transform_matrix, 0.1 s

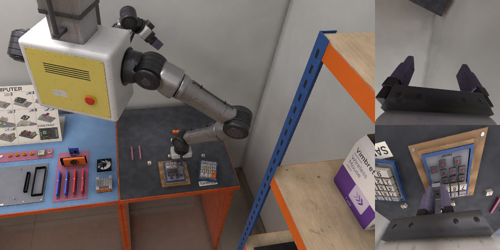R 144 -342 59, 0 0 -100, -40 92 0, 15. L 456 -118 517, 42 -53 -74, 78 62 -1, 94. Base. Camera -838 -524 1298, 71 12 -70, 23 -97 7
right matrix: -0.916 -0.400 -0.001 0.144 -0.400 0.916 0.003 -0.342 0.000 0.003 -1.000 0.059; gripper: 0.015
left matrix: -0.464 0.782 0.416 0.456 0.573 0.623 -0.532 -0.118 -0.676 -0.008 -0.737 0.517; gripper: 0.094
base: 0.000 0.000 0.000

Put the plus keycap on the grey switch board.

right matrix: -0.916 -0.401 -0.001 0.144 -0.401 0.916 0.002 -0.342 0.000 0.003 -1.000 0.057; gripper: 0.010
